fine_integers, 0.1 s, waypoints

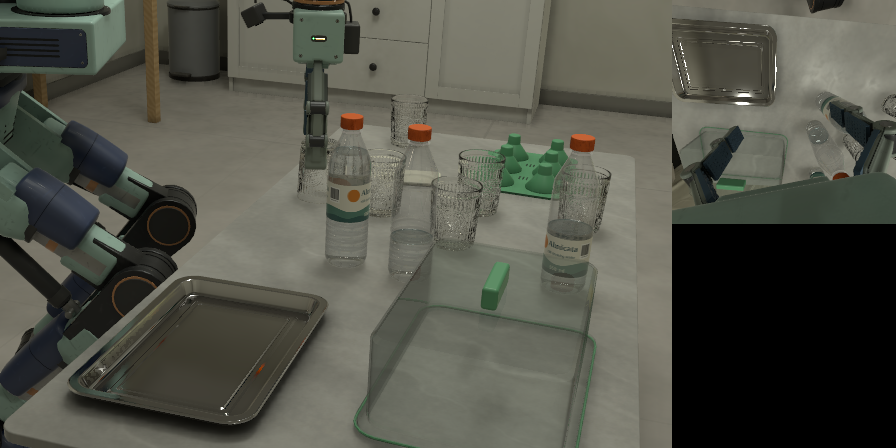R 421 -344 660, 0 0 -100, 0 100 0, 138. Base. Camera 384 -1471 1005, 6 93 -37, 100 -5 4
42055,-34448,65952,-1,-31411,-8,13800,0,0,0

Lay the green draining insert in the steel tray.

42053,-34435,63007,3,-31417,0,13800,-30,1,0
